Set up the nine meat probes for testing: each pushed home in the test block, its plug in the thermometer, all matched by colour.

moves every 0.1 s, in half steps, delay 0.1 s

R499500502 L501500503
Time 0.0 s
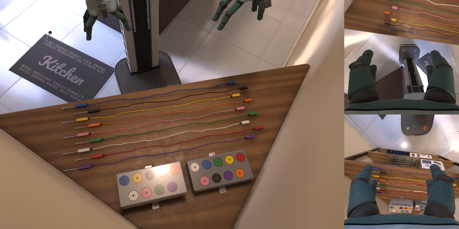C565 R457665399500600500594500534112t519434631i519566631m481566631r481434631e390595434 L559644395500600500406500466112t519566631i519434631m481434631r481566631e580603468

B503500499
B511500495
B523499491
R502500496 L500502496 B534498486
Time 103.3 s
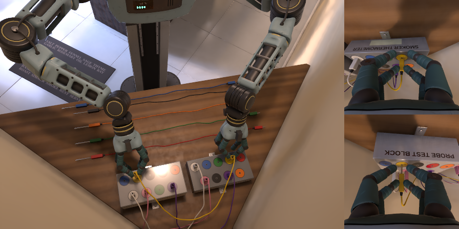C565 R483704292520571433595502530018t519483631i519517631m481511629r481488630e408641363 L563712310505588453599502514021t519519631i519482631m481489629r481511629e595638399

hold
R500504500m500490495r500511495 L500504500m500510495r500489495
R500502500m500500501r500499500 L500502500m500499500r500499500
R500500500t500498500i500502500m500502500r500498500 L500500500t500502500i500498500m500498500r500502500
Rt500496500i500504500m500503500r500497500 Lt500503500i500497500m500498500r500504500
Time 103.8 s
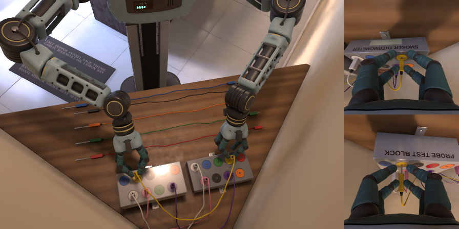C565 R483704292520571433595502530018t519483631i519517631m481511629r481487630e408641363 L563712310505588453599502513021t519519631i519482631m481488629r481512629e595638399

Rt500497500r500498500 Lr500503500
R498494504m500502500 L500496504m500499500
R498486504m500504500r500496500 L500488504m500498500r500502500e496490498
R501478503m500505501r500495501 L501482503m500496501r500504501
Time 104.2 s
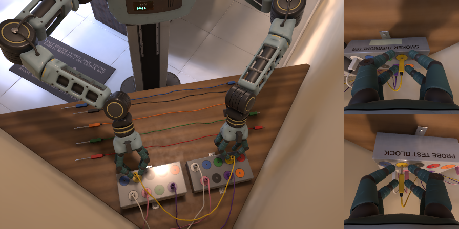C565 R483704291520572433595502530025t519480631i519521631m481514629r481485630e407641363 L563713310505589454599502513026t519522631i519479631m481486629r481515630e595638399

R502472501501500498500t500499500m500505501 L500478500499500497500m500495501r500505501
R500472500r500497501 L500480500t500499500m500495501
R500470500m500503501 L500486500r500503501
R500470500501500498500 Lm500498501
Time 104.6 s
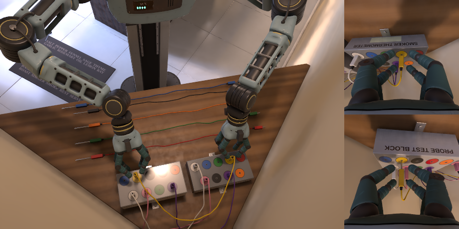C565 R483700291520572434595501530026t519479631i519521631m481519630r481480631e407639363 L563710310506588453599501514026t519522631i519479631m481481630r481519630e594636399

hold
hold
L499498502
R499498502
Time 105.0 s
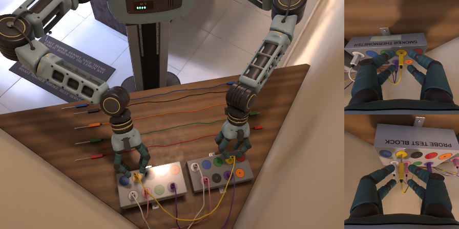C565 R483696291521572434595500530026t519479631i519521631m481521631r481480631e406638363 L563709310506588453599500514026t519521631i519479631m481479631r481521631e594635399

hold
Rt500504500i500495500m500496500r500505500 Lt500494500i500505500m500505500r500495500
hold
Rt500504500i500495500m500496500r500505500 Lt500494500i500505500m500505500r500495500
Rt500504500i500495500m500496500r500505500 Lt500494500i500505500m500505500r500495500
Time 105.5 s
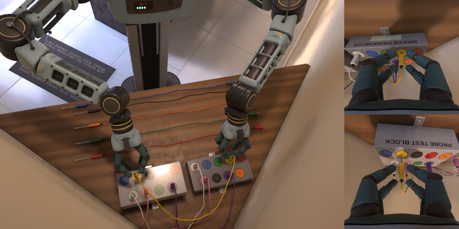C565 R483696291521572434595500530019t519482631i519517631m481518631r481483631e406638363 L563709310506588453599500514017t519516631i519483631m481483631r481517631e594635399

Rt500504500i500495500m500496500r500505500 Lt500494500i500505500m500505500r500495500
Rt500504500i500495500m500496500r500505500 Lt500494500i500505500m500505500r500495500
Rt500504500i500495500m500496500r500505500 Lt500494500i500505500m500505500r500495500
Rt500504500i500495500m500496500r500505500 Lt500495500i500505500m500505500r500495500
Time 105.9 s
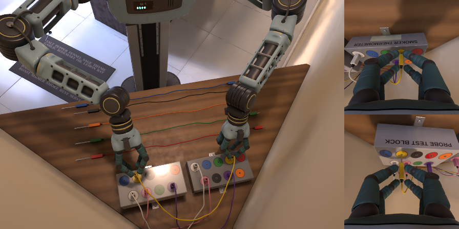C565 R483696291521572434595500530009t519487631i519512631m481513631r481489631e406638363 L563709310506588453599500514004t519509631i519488631m481489631r481512631e594635399

Rt500504500i500495500m500496500r500505500 Li500505500m500505500r500495500
Rt500505500i500495500m500496500r500505500 Li500505500m500501500r500497500
Rt500505500i500495500m500501500r500501500 Lt500495500i500505500r500500499
Rt500505500i500495500m500501500r500500499 Li500506499m500500499r500500499
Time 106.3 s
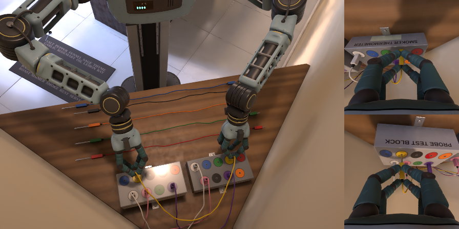C565 R483696291521572434595500530000t519492631i519507631m481511631r481492632e406638363 L563709310506588453599500514000t519506632i519492632m481491632r481509632e594635399

Rt500505500i500494500 Lt500495499i500507499
Rt500506500i500494499 Lt500495498i500506498m500504499r500496499
Rt500503499i500494498m500497499r500504499 Lt500489494i500515492m500514494r500487494
Rt500509495i500485492m500487495r500513495 Lt500482490i500526485m500524488r500477488
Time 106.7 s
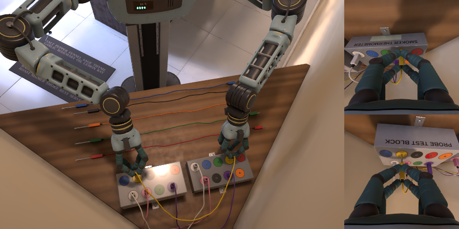C565 R483696291521572434595500530000t519494633i519506633m481512631r481492631e406638363 L563709310506588453599500514000t519504633i519492633m481491631r481509631e594635399

Rt500516490i500475484m500478488r500523487 Lt500477485i500532478m500530481r500470481
Rt500522487i500467477m500470482r500530481 Lt500478487r500471482
Rr500530481 Lt500479487
Lm500528482
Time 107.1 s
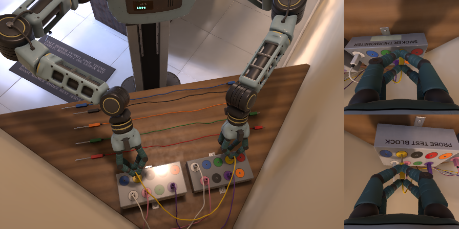C565 R483696291521572434595500530000t519495631i519505632m481510631r481494631e406638363 L563709310506588453599500514000t519502631i519493632m481493631r481506630e594635399

Ri500468478 Li500532479
hold
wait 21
Li500531479m500527483r500474483
Li500532479m500527482
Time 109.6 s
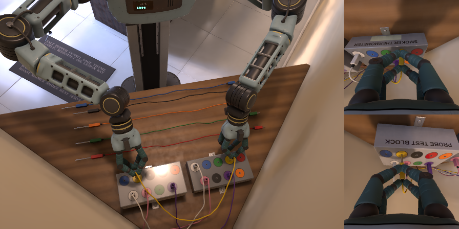C565 R483696291521572434595500530000t519495631i519505632m481510631r481494631e406638363 L563709310506588453599500514000t519502631i519493632m481494630r481505630e594635399

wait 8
R501506503t500524485i500464473m500466478r500534476 L499500502t500476484i500536474m500532478r500469478
R501516503t500525484i500463471m500465476r500535474 L499504502t500475483i500537472m500533476r500468477
R501526503i500462471 L499508502r500468476
R500536500 L500514500i500538472
R501546498e509514496 L500522500
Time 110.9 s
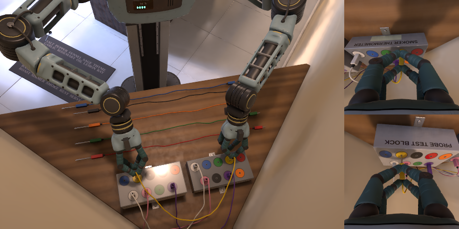C565 R483697291521571433595500530000t519496631i519505632m481509630r481494631e406639363 L563709310506588453599501514000t519502631i519493632m481494630r481505630e594636399

R502552496e512514495 L499528497503500499500
R502548496 L501532498
R502540496 L501534498
L502534496
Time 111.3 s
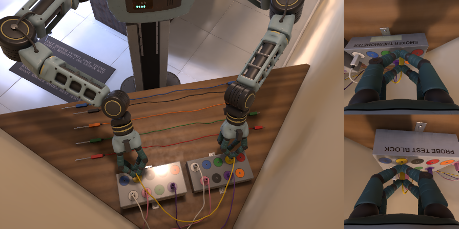C565 R483702291521571433595500530000t519496631i519505632m481509630r481494631e408641363 L563710310507587452599500514000t519502631i519493632m481494630r481505630e594637399

R504524496
hold
hold
hold
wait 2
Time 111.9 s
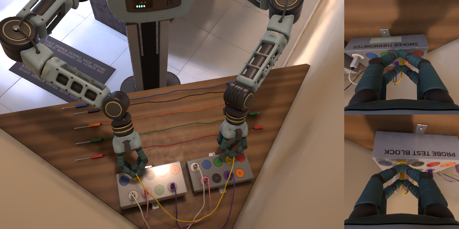C565 R483703291521571432596500530000t519496631i519505632m481509630r481494631e408642362 L563711310507587451599500514000t519502631i519493632m481494630r481506630e594637399

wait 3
R504514497t500521487i500467476m500470480r500530479 L501518494t500480487i500533477m500528481r500472481
R504508497t500505495i500486490m500486492r500513492 L501510494t500496495i500515490m500511493r500489493
R504502496t500489499i500509497m500505499r500492499 L501504494t500513499i500493498m500491500r500509500
R503496499t500484500i500516499m500512500r500486500 L503496495t500518500i500486499m500484501r500515501
R497484510503498504500m500514501r500484501 L501480503504502500500m500482503r500517503
